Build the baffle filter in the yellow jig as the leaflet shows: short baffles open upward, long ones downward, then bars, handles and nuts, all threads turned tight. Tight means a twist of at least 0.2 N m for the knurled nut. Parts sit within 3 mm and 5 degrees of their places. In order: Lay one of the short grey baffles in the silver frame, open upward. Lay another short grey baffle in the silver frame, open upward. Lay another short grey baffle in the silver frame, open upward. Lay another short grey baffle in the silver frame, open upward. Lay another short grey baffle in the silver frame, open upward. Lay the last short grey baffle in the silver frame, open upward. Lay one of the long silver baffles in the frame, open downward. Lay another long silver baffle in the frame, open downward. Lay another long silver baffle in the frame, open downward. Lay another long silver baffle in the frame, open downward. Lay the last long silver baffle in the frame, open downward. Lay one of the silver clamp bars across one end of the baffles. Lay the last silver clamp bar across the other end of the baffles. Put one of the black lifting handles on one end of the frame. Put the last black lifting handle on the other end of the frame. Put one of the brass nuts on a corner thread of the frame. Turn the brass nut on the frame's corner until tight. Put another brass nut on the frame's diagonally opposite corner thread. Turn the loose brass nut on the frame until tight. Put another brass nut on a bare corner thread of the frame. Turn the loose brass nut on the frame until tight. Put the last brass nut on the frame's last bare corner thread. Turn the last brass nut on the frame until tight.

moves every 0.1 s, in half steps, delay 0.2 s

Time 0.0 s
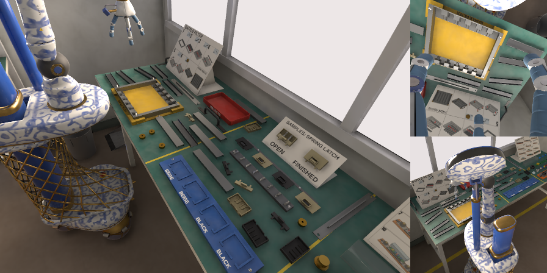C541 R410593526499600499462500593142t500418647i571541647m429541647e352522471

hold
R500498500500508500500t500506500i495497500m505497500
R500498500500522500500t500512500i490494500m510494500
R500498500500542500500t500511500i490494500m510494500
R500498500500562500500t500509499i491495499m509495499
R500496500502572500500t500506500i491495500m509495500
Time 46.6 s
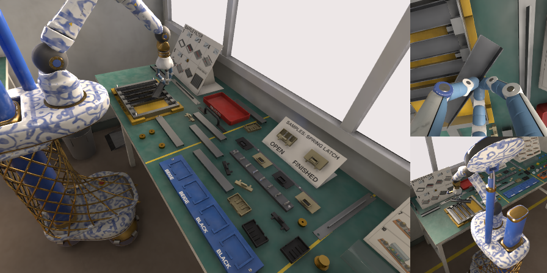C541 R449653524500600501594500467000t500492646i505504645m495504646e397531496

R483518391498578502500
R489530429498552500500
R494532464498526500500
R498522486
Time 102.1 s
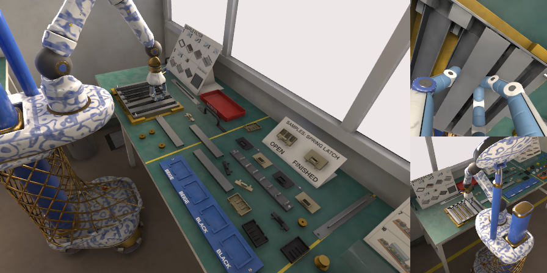C541 R442661504499600497555498416023t500461651i508505646m492505647e400531490

Rt500486499i505503500m495503500
hold
Rt500485499i505504500m495503500
Rt500490498i506504500m494504500
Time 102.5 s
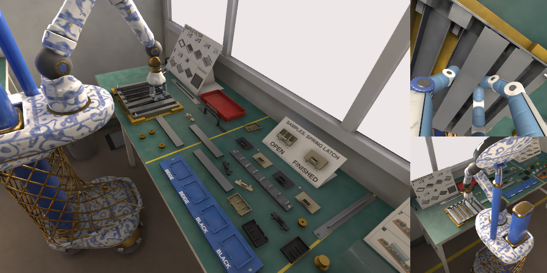C541 R442661504499600497555498416033t500451650i510506646m489506646e400531490

Rt500501498i503501500m497502500
Rt500506498
Rt500507499
hold
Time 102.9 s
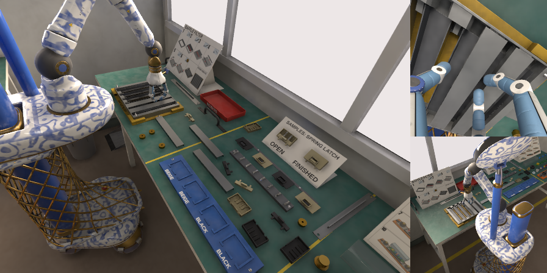C541 R442661504499600497555498416042t500447648i515509646m485509646e400531490

hold
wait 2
R500494500
R502488498
R503478491500494500500t500501500
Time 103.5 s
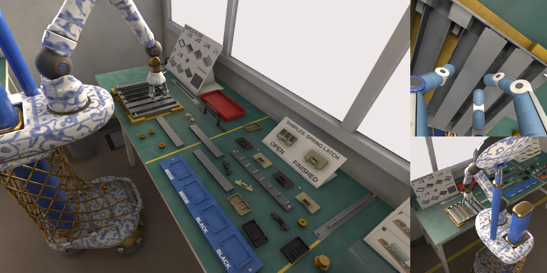C541 R442661504499600497555498416040t500451648i515509646m485509646e400531490

R507474483502484500500t500502499
R518478459502464500500
R530484435500442500500
R537492415500426500500
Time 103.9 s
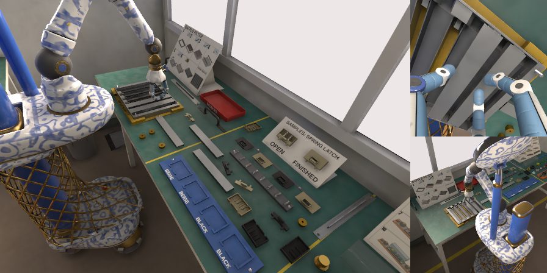C541 R443657501499600498562498421039t500452647i515509646m485509646e399529487

R542496406500418500500
R543498402500416500500
R543500402500414500500
R543502402500414500500
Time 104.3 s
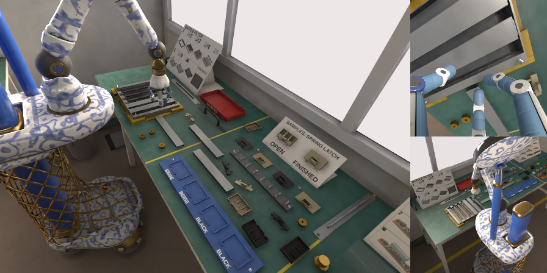C541 R452655481501600499596499472039t500453647i515509646m485509646e408525470

R542504406500416500500
R539508413500422502500
R533516424498434502500
R524522448498454500500
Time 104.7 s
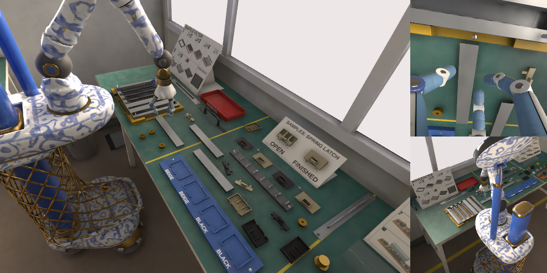C541 R460656464501600500597499525039t500453647i515509646m485509646e414526458

R514526472500474498500
R504516489
R499506496500498500500
R500500500
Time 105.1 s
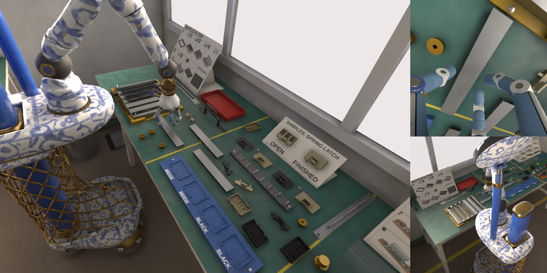C541 R465661454500600500585500552039t500453647i515509646m485509646e421530448

hold
R500502500
R500516500
R500532502
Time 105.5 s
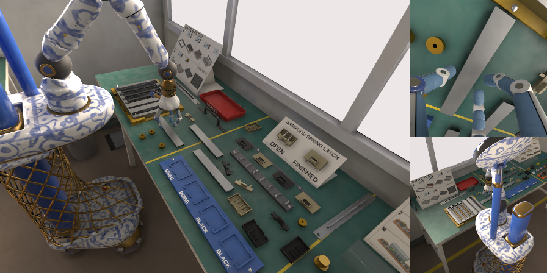C541 R465661454500600500585500553039t500453647i515509646m485509646e421530448

R502536502
R500530500
R500518500
hold
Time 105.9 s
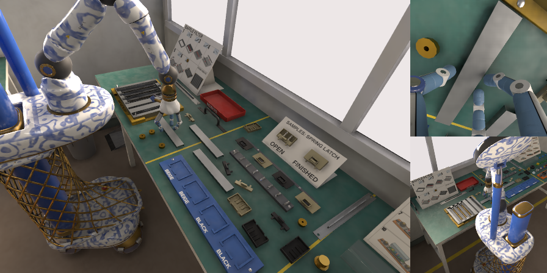C541 R465667454500600500585500552039t500453647i515509646m485509646e425533449

Rt500501500i500500501m500500501
Rt500502500
Rt500512500i495497500m505497500
Rt500510501i495497500m505497500
Rt500510501i494498500m506498500
